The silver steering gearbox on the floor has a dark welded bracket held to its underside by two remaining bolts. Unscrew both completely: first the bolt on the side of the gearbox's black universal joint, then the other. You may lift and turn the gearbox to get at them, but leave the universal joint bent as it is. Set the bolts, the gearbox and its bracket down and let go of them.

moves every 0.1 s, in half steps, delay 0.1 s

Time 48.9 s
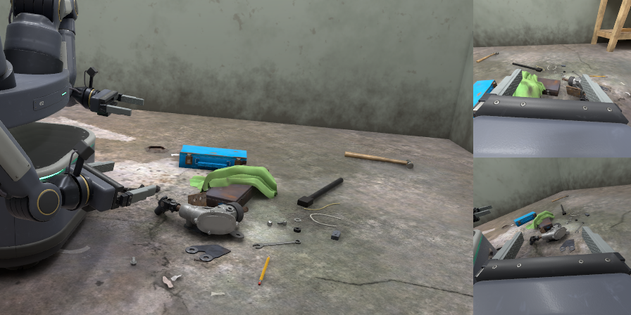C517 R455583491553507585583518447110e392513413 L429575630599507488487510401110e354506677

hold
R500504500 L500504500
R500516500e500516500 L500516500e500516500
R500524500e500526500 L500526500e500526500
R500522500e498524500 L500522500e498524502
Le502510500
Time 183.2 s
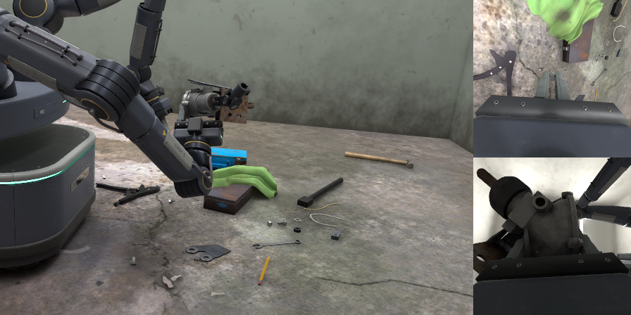C517 R484548555499426568403516516077e445536476 L455603632547588497578457454011e444478613

L512562504544562483500
L512562504544560485500
L512564504546558485500
L512562504544552487500
L512564504536542489500
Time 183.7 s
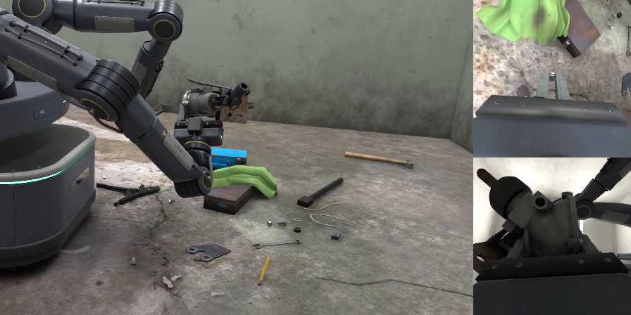C517 R484548555499426567403516516077e445536476 L458621634559581501531479407011e452509598

L514568502528532491500
L514564502518518494500
L512558502508508498500
L510548500
L510538500
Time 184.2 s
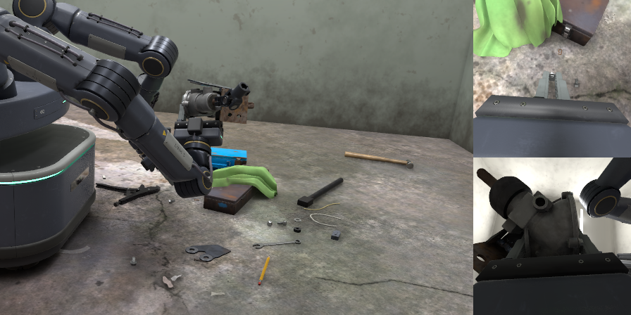C517 R484548555499426567403516516077e445536476 L462638634565576503504500400011e449532592

L506528500e494518510
L504516500e496512508
L502508500e498506504
Le500502502
hold
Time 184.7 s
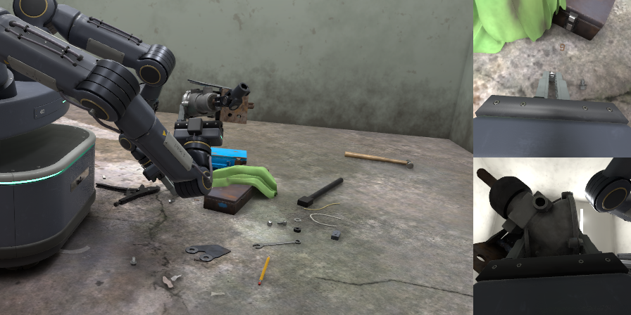C517 R484549555499426567403516516077e445536476 L464646634564576503505500400011e447537594

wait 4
L502498500
hold
hold
hold
L500498500502500500529
hold
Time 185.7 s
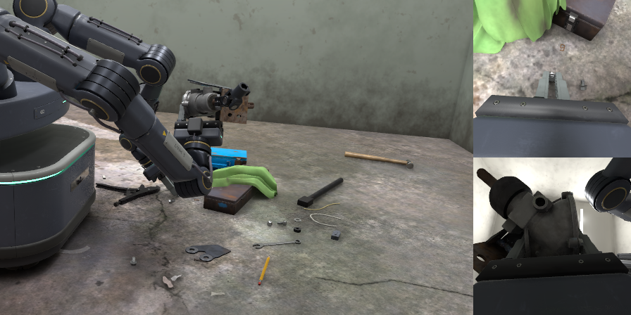C517 R484548555499426567403516516077e445536476 L464646634564576503505500400011e447536594

hold
hold
hold
hold
hold
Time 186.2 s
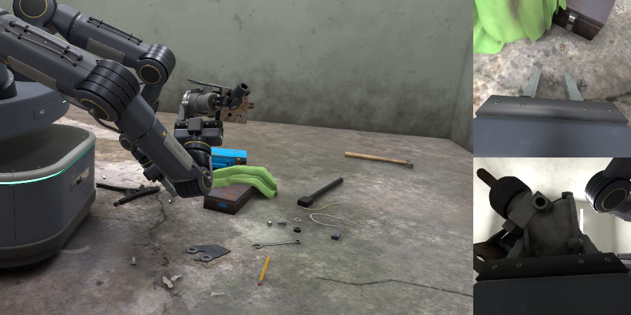C517 R484548555499426567403516516077e445536476 L464646634564577503505500400040e447536593

L498492500
L494482500
L490466500
L486454498498500498500
L486436494494498496500
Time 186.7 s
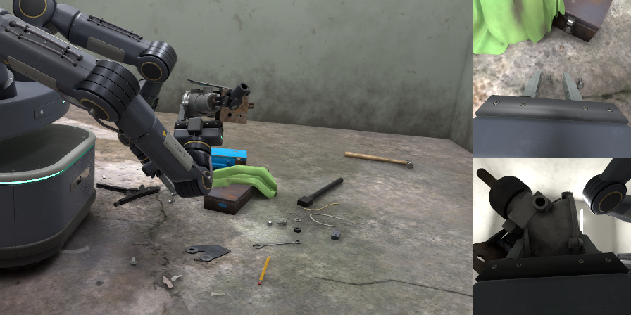C517 R484549555499426567403516516077e445536476 L462641634564576503505500400040e448534593

L486420488488496496500
L491408478480494493500
L495400466472492489500
L499394458466490485500
L503392450460488483500
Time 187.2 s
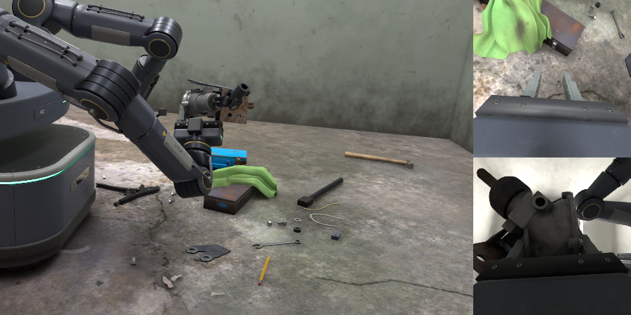C517 R484549555499426567403515516077e445536476 L460618628569572495510483402040e451518593

L504392444457486481500
L504392440455484481500
L502392438453484479500
L502392436449484479500
L502396438447486481500
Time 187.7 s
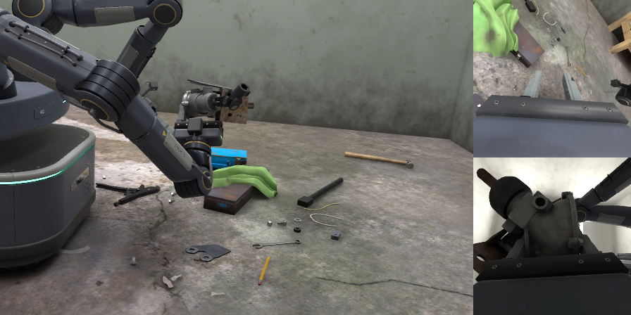C517 R484549555499426567403515516077e445536476 L460589613582553480517444419040e451497600

L502392436440490482500
L500396434438496484500e475436553
L500398434434500488500e460432583
L504398434430508492500e454430579
L510398434430514496500e455436551
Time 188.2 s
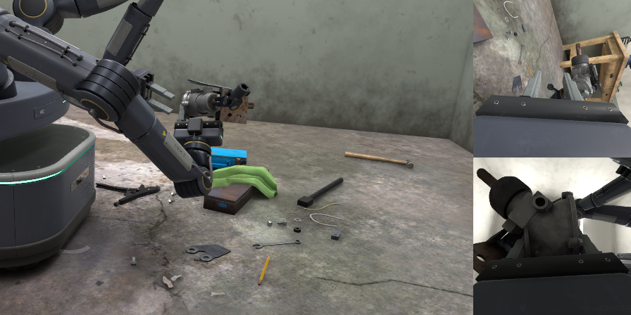C517 R484549555499426567403515516077e445536476 L460562596589526463512407464040e444479613

L520414437438516500500
L534430441448518503500
L547456449464514503500
L555474453476510501500
L555488459
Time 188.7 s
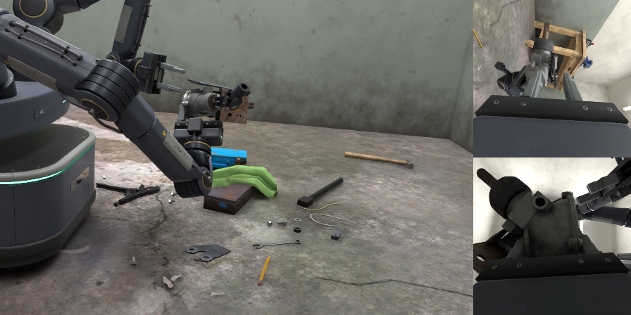C517 R484549555499426567403516516077e445536476 L469544580583505444511401509040e435465618

L551496463498502500500
L543500469
L535500475
L526500483
L518500484
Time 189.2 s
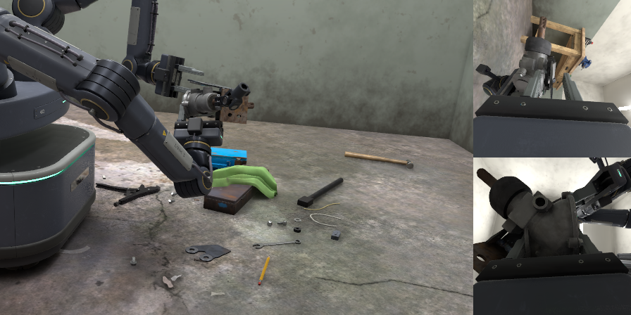C517 R484548555499426567403516516077e445536476 L482543571582503443511401511040e436464612

L510498492
L502498498
hold
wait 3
L496498502
hold
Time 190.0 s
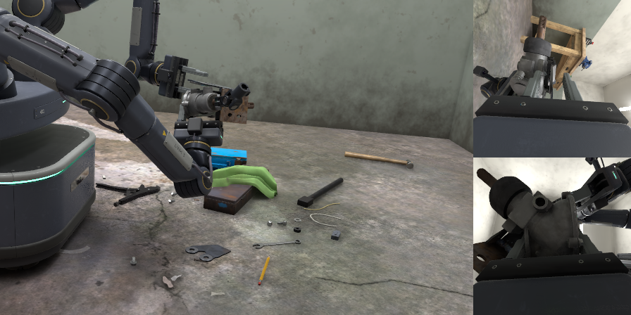C517 R484548555499426567403516516077e445536476 L484543570582503443512401511040e437464611

hold
hold
L500498500500500500460
hold
hold
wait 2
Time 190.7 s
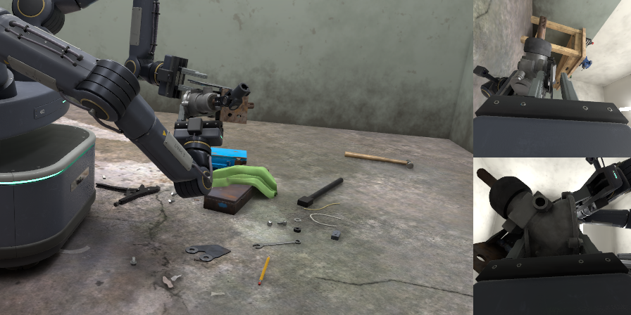C517 R484548555499426567403516516077e445536476 L483544570582503443512401511023e437464611

hold
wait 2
R498490502498500494500
hold
R498488502496500492500
hold
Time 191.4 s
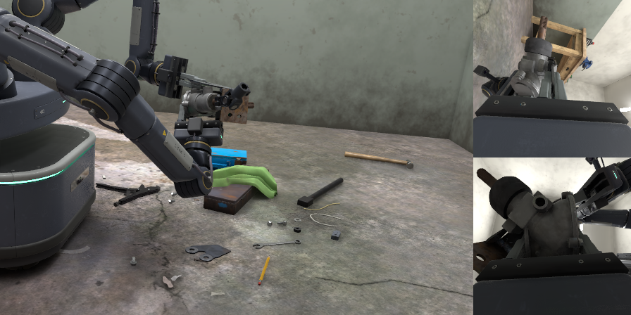C517 R484548555499426567403516516077e445536477 L483544570582504443512401511003e437463611

L498496500
L498492500
L498480500
L498466500
L498448500
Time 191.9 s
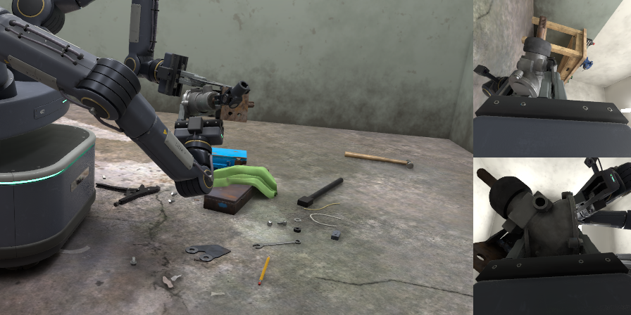C517 R484548555498427568403517516077e445536476 L483542570582505443513401510003e435462611

L500430498
L500416498494500496500
L500408500494500498500
L506416504498496500500
L514434514506486504500
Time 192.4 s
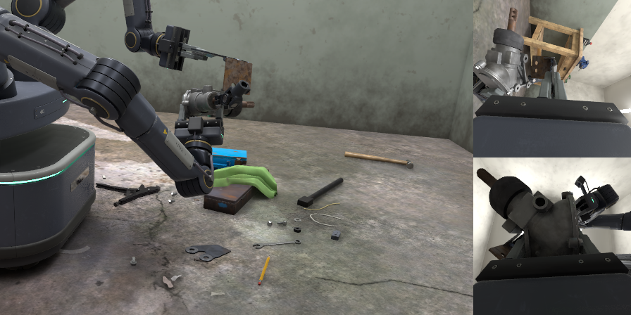C517 R484548555498427568403517516077e445536476 L484523571583506444514401509003e420445612

R500492500500500500500 L519452521510478510500
R504492492500500508500 L523472529514474514500
R508492482500502516500 L525486535516470518500
R513490472499502524500 L525494539515470520500
R515490468499502528500 L523504537513470522500
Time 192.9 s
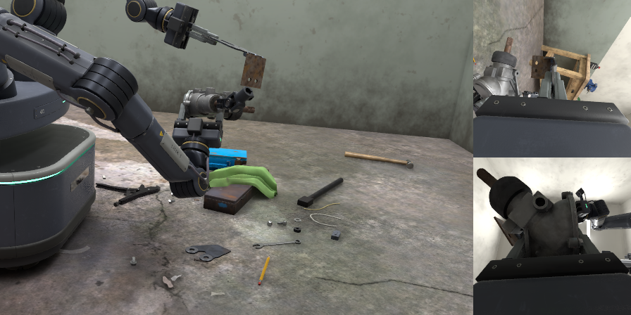C517 R486548552507427568401505516077e444535473 L490515578590528468530404500003e399432611

R515492466501502530500 L521512537513470524500
R515492466503502532500 L517520534511472526500
R517494466505500532500 L513524532511472528500
R517492464507500530500 L509530528509472530500
R515494466509502530500 L507530522507474530500
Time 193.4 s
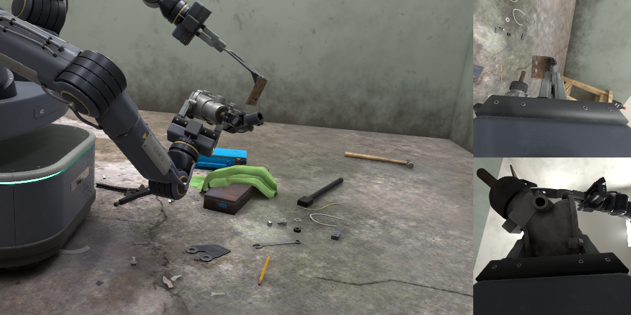C517 R491549542533432565406470516077e441532461 L494521587583556498556417499003e395429599

R515494466511502528500 L505532522505476530500
R513496468515500528500e481506467 L505532520505476532500
R513496468517500528500e481508467 L504532516503476534500e535550383
R511498468519502529500e483504474 L502530512501478534500e540554413
R511496466519502527500e485500478 L498530510499478534500e548552443
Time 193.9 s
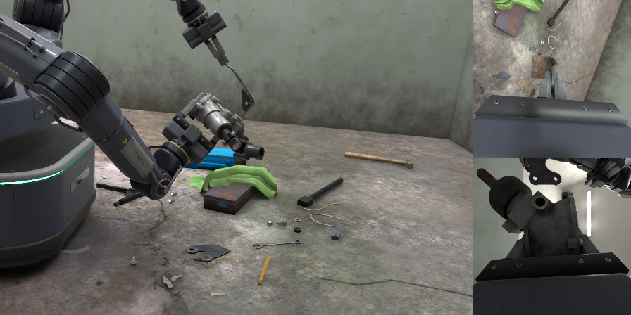C517 R494551532556438555421439510077e437532452 L496531592556581517581442511003e401437565

R511498468519502525500e485502478 L498530508495480536500
R511498468521502523500e485504480 L498530506493480536500
R511500468523500525500e485504480 L496532504493480536500
R511500468525500525500e485502480 L496530500491482536500
R511500468525500525500e483504480 L496528500487482538500
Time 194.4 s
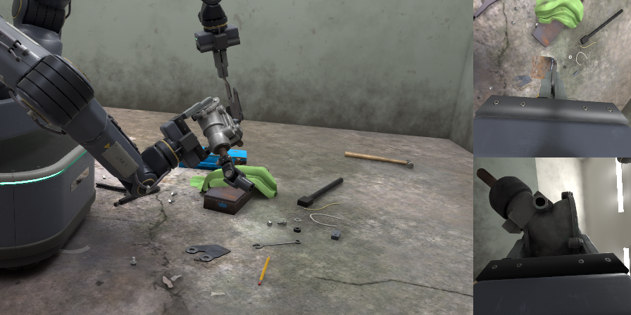C517 R497553523573446542442419496077e432533445 L495541593519596520592475530003e415450557

R509502468525500523500e482506482 L496526500485482536500
R507502468527500521500e484504484 L496526496483484534500
R507504470527500521500e484504484 L496524494481486534500
R507504470527500521500e482504482 L496524494479484535500
R507504468529502521500e482504482 L496524492477484535500
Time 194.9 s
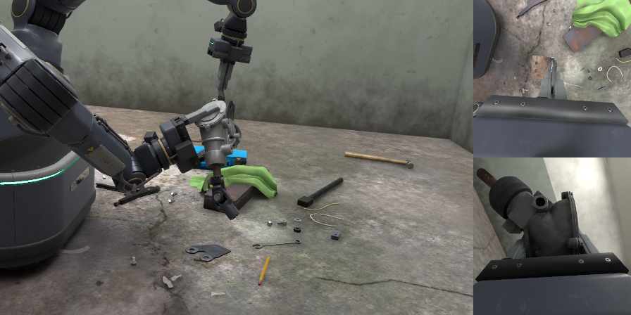C517 R500557514585457529464411474077e427534440 L494549592481598504588515544003e433463566

R507506468529502521500 L496524492479486533500
R505506470532500519500 L498526492481486530500
R505508468532502519500 L498530494483488526500
R505508470529500521500 L496532496487492520500
R505510468531500521500 L496532498492494514500
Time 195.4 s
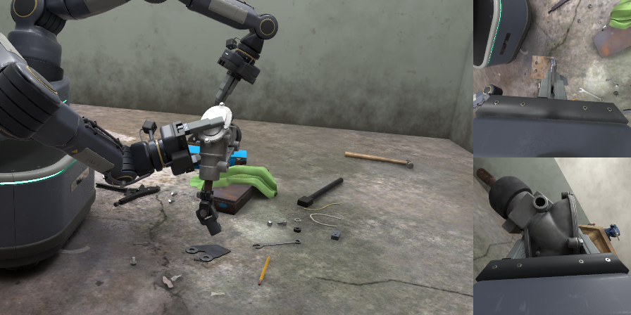C517 R501561505594470517482416449077e422536435 L494557590455588485574546549003e446481581

R503512470532500519500 L498522498
R501514468531500521500 L498510498496500502500
R501514468533502521500 L498500500
R501514468533502521500 L498496502498500502500
R501516470533502521500
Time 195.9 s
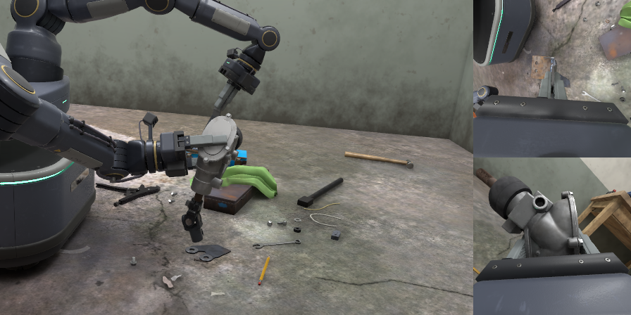C517 R502567496599487510498432427077e415536430 L493562590452586482571550549003e449488584

R501516468531502521500
R499520468531502523500
R497522466531502523500
R495524468531502525500
R495524466531504525500
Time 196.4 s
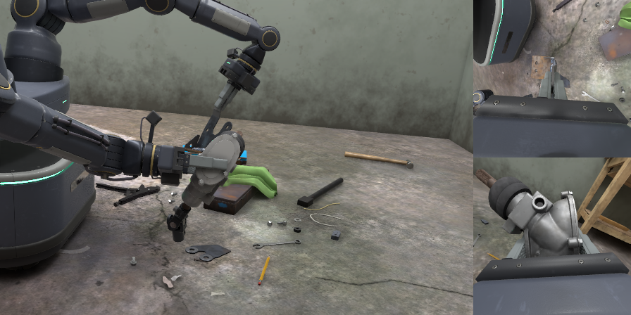C517 R502575487600507507509456411077e409534424 L493562590452586482571550550003e449488584

R495526466531504527500
R493530466529504527500
R493532464529506529500
R491534464527506529500
R487538462525506531500
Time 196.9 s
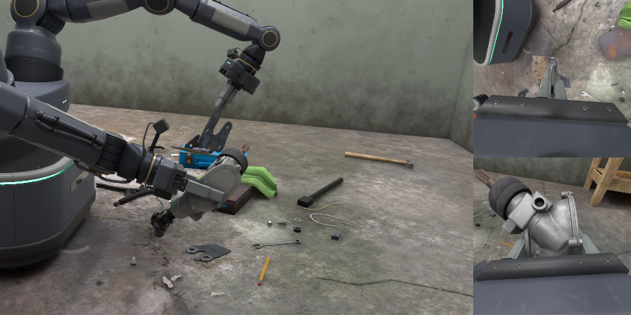C517 R501585478594532506512483402077e403529420 L493562590452586482571550550003e449488584

R485542460523508533500
R483548458521508535500
R483552458519508535500
R479556453515510534500
R475562449511512534500
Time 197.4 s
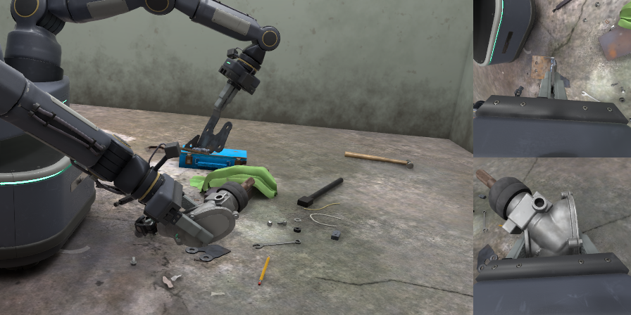C517 R497600466580559507507502400077e404519418 L493562590452586482571550550003e449488584

R471568447507514532500
R469570449505514530500
R469576449503512528500
R473576455499510522500
R477578465500508516500
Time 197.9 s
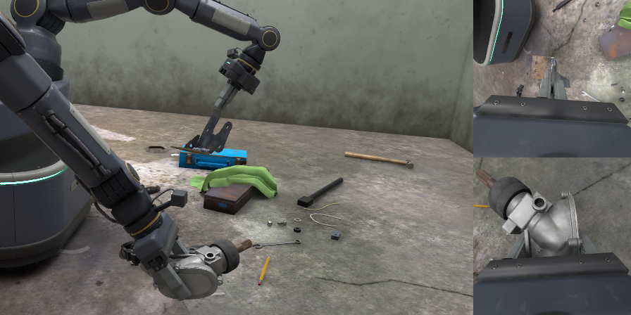C517 R490622452560580499494503400077e414514423 L493562590452586482571550550003e449488584

R483574478502506510500
R488550488
R494516498504500502500
R496492500
hold
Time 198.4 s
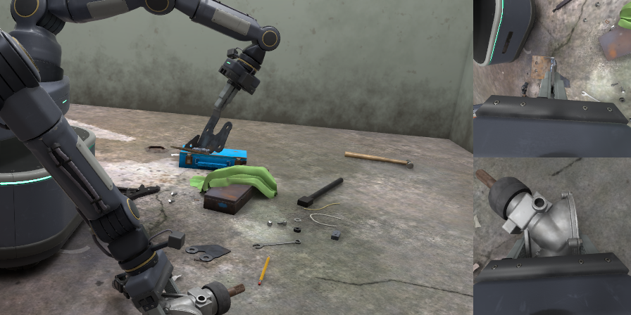C517 R487638448554584495490500401077e417524427 L493562590452586482571550550003e449488584

hold
R496498500508500504500
R496506502510500508500
R496510502508500510500
R498510502508500510500
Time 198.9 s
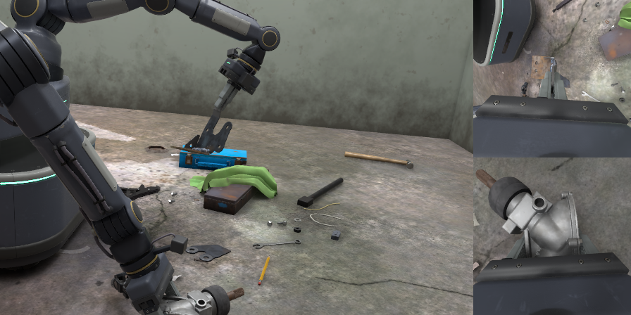C517 R487640448550586497490502401077e420523429 L493562590452586482571550550003e449488584

R498508500508500506500
R498502500
R496500502
R498496502
hold
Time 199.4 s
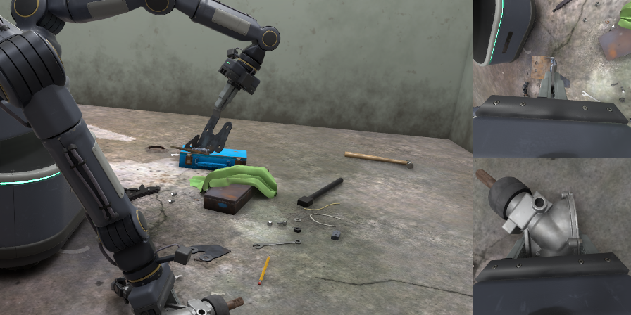C517 R487645448546589498489503401077e425524433 L493562590452586482571550550003e449488584

R498490500
hold
hold
R502500502500500502523
hold
R500498502504500500500
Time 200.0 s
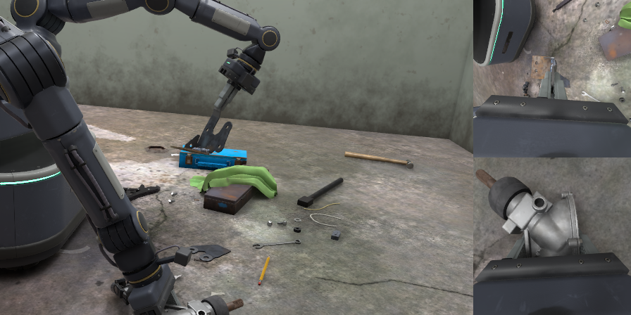C517 R487645447546589497489502401077e426524435 L493562590452586482571550550003e449488584

hold
hold
hold
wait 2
R498498502
R494488502
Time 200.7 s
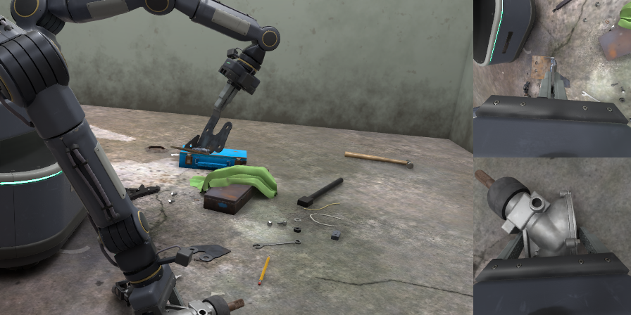C517 R487645447546589498489503401100e426524435 L493562590452586482571550550003e449489584

R488476502
R482464500
R478456499
R474450503500498498500
R472450511500492498500
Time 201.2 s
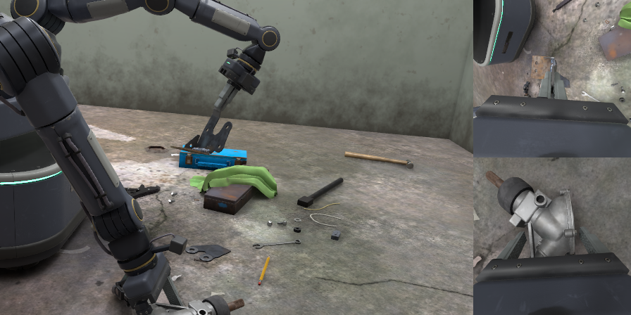C517 R483639448546589498489504401100e423518431 L493562590452586482571550550003e449488584

R469458525500482496500
R467462543500472494500
R464466561500462492500
R464468575500452488500
R468466583500444484500
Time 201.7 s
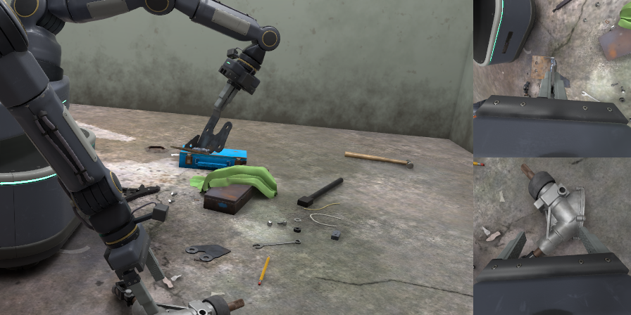C517 R475628457549587508509503401100e414511423 L493562590452586482571550550003e449489584

R474462587499444480500
R482460586497446478500
R486458584497446476500
R490454584495446474500
R492454578493448474500
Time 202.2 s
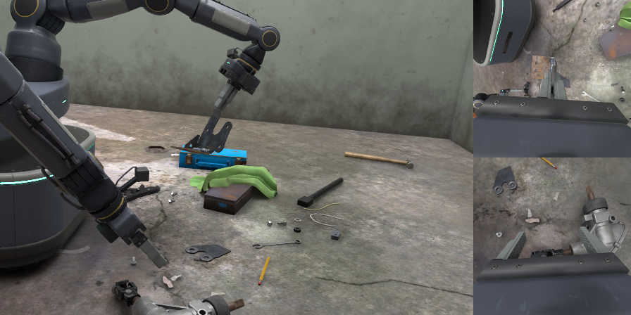C517 R468618480554578533558494419100e406513418 L493562590452586482571550550003e449489584

R496454576493448472500
R498452574493450470500
R498452574491450468500
R500454574491450466500
R502454572491452466500
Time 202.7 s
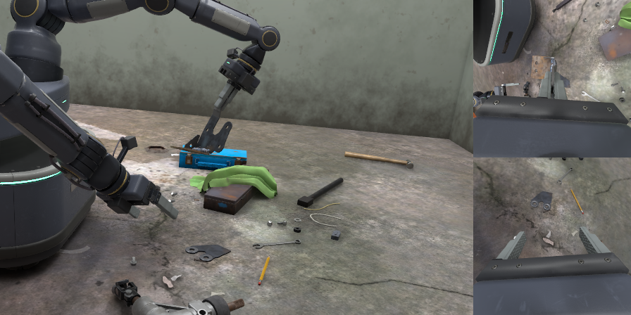C517 R467605500553566553584469455100e406514419 L493562590452586482571550550003e449489584

R502454570489454464500
R504456568489456464500
R504456568491456462500
R504456566491458460500
R504458566491458458500
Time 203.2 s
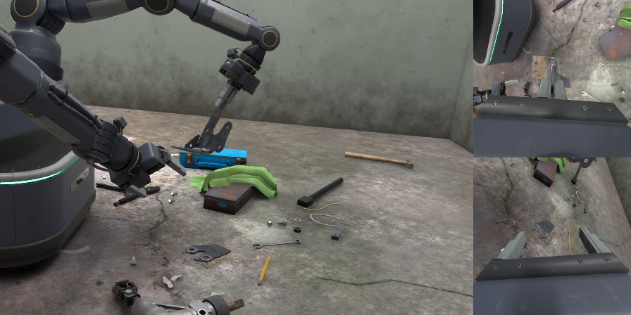C517 R468594519547555569579438496100e411516422 L493562590452586482571550550003e449489584

R504460566491460458500
R504462566491462456500
R502466568491462456500
R504472568493464458500
R506482572495470460500
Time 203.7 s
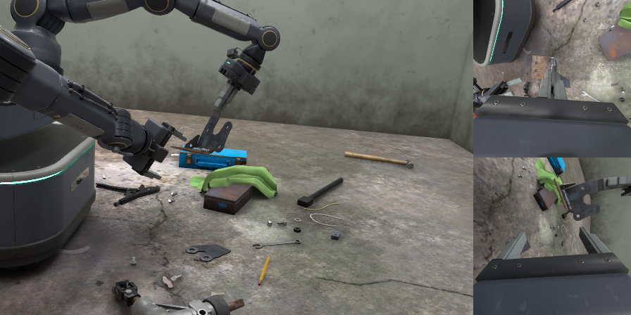C517 R469584537539544581543414527100e417522426 L493562590452586482571550550003e449488584

R508494572497476468500
R512506572497482478500
R518516571498490486500
R520520565
R518522559500500498500
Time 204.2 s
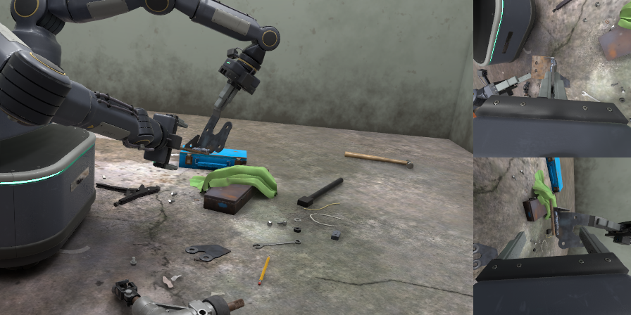C517 R472583557532538587513407535100e427532438 L493562590452586482571550550003e449488584

R517520548
R513516538
R511510530
R507508522
R504504510
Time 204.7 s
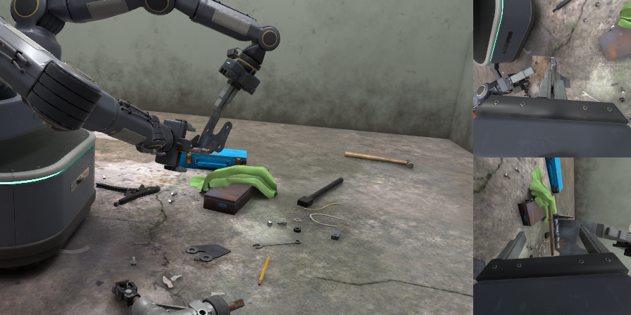C517 R476589570532537587512407535100e434536450 L493562590452586482571550550003e449488584

hold
hold
R500498500500500500460
R500498500500500500460
R500498500500500500460
hold
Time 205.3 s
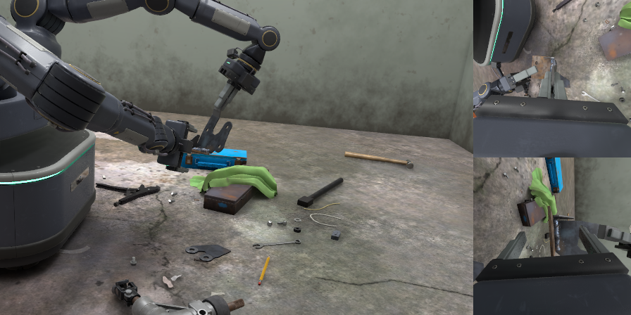C517 R477589571532537587512407535092e435536452 L493562590452586482571550550003e449488584

R498498500500500500460
R498498500500500500460
R498498502500500500460
R500498502500500500460
R500498500500500498460
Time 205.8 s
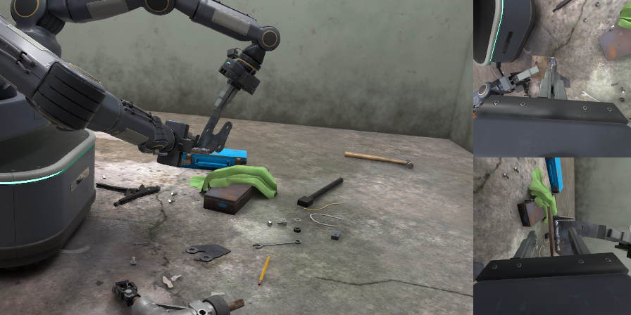C517 R477589571532538587512407535052e435536452 L493562590452586482571550550003e449488584

R500498500500500498460
R498498500500500500470
hold
hold
R500498500
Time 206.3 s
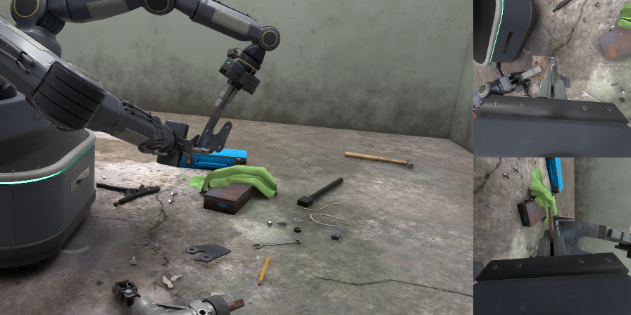C517 R477589571532537587512407535004e435536452 L493562590452586481571551549003e449488584

hold
hold
hold
hold
L498498498500500502537
hold
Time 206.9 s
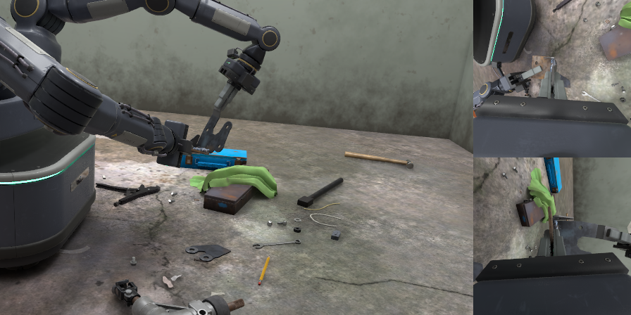C517 R477589571533536587512407534004e434538451 L493562590451585481571551549003e449489585

hold
hold
hold
hold
hold
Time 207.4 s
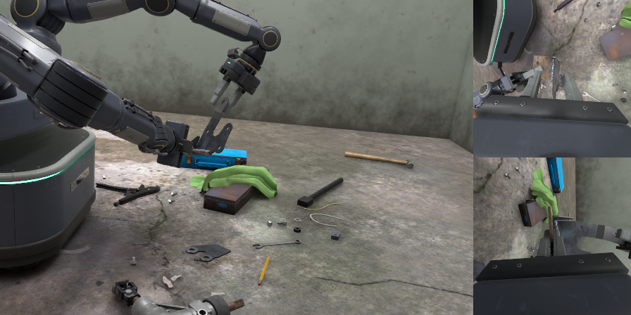C517 R477590571532539587513408536004e436535452 L493562590451585481570552549040e449489585

hold
L502492502
L510482504
R498500500 L512472512500498498500
R492506498 L509468522500498496500
R488516496502500500500 L501468536500498494500
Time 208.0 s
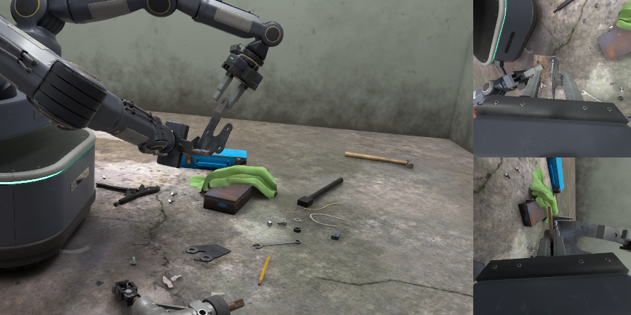C517 R477590571532538587513408536004e435535452 L495558592451585481570551550040e449490587

R486524496500502502500 L491474552498498492500
R486530498498506508500e510490510 L478480569496496490500
R488532500496510516500e529460527 L466488581496494488500e484448518
R494534502493516524500 L460494585496494486500e481450520
R500534506491522530500 L462494581496496486500e481458526
